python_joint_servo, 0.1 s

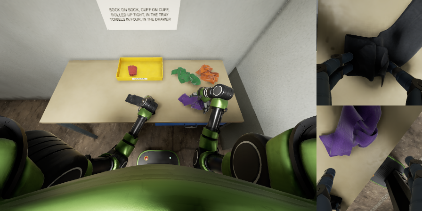R joints 16 -1 122 31 -94 136, 466 -275 973, 0 0 -100, -79 -61 0, 126, tips 0 -75 145, 12 74 147, -12 74 146. L joints -28 -3 102 -30 -64 -135, 492 69 853, 9 2 -100, 97 21 10, 60, tips 0 39 145, 12 -38 146, -12 -38 146. Torso joints 688. Base. Head 0 63. Camera 96 -1 1674, 45 0 -89, 0 -100 0
right.servo_j([0.285, -0.023, 2.131, 0.546, -1.637, 2.372])
right.gripper.move(0.126)
right.move_thumb(0.000, -0.075, 0.145)
right.move_index(0.012, 0.074, 0.147)
right.move_middle(-0.012, 0.074, 0.146)
left.servo_j([-0.488, -0.052, 1.777, -0.531, -1.121, -2.362])
left.gripper.move(0.060)
left.move_thumb(0.000, 0.039, 0.145)
left.move_index(0.012, -0.038, 0.146)
left.move_middle(-0.012, -0.038, 0.146)
torso.move(0.688)
base.move(0.000, 0.000, 0.000)
head.move(0.000, 1.100)

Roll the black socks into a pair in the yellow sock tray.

right.move_thumb(0.000, -0.075, 0.146)
left.servo_j([-0.493, -0.059, 1.795, -0.532, -1.133, -2.362])
left.gripper.move(0.051)
left.move_thumb(0.000, 0.034, 0.145)
left.move_index(0.012, -0.033, 0.146)
left.move_middle(-0.012, -0.033, 0.146)
head.move(0.001, 1.099)
